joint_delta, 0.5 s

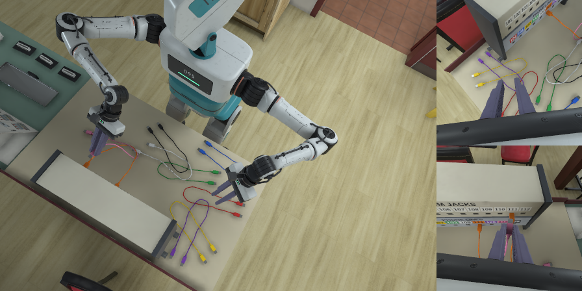R joints 111 35 -102 111 69 -79 85, 557 -135 1026, 61 -6 -79, -10 -99 0, 14. L joints 117 88 -99 119 100 -75 -1, 445 344 1031, 42 -27 -86, -55 -84 -1, 24. Torso joints 337. Base. Camera 710 347 2099, -38 -10 -92, -54 83 13

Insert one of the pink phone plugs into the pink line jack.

R403520442502373628462486 L501499501500501498501500 T499 B500500500
